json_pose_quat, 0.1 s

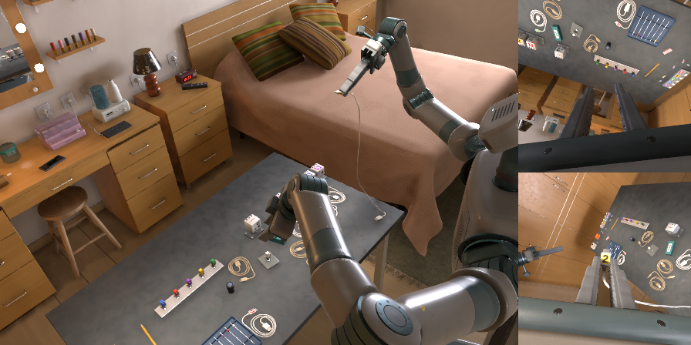R 515 -338 626, 45 72 -52, 9 -62 -78, 15. L 596 206 502, 52 -24 -82, 1 96 -28, 36. Camera 258 897 1292, 35 -71 -62, -93 -36 -11
{"right": {"position": [0.515, -0.338, 0.626], "rotation": [0.431, -0.871, 0.061, -0.228], "gripper": 0.015}, "left": {"position": [0.596, 0.206, 0.502], "rotation": [0.270, -0.035, 0.953, -0.136], "gripper": 0.036}}

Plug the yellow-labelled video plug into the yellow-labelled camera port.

{"right": {"position": [0.536, -0.344, 0.558], "rotation": [0.369, -0.896, 0.078, -0.235], "gripper": 0.000}, "left": {"position": [0.584, 0.237, 0.452], "rotation": [0.288, -0.059, 0.954, -0.050]}}
